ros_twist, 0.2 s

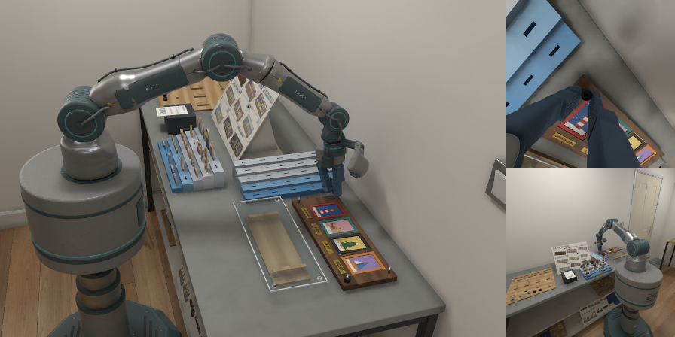R 766 -51 46, 11 -15 -98, 60 -78 18, 17. Base. Camera 289 -1388 974, 13 84 -52, 99 -14 3

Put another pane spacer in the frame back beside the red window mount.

twist: {linear: {x: -0.001, y: 0.000, z: -0.047}, angular: {x: 0.00, y: 0.00, z: 0.00}}
gripper: {position: 0.014}
cmd_vel: {linear: {x: 0.000, y: 0.000}, angular: {z: 0.00}}
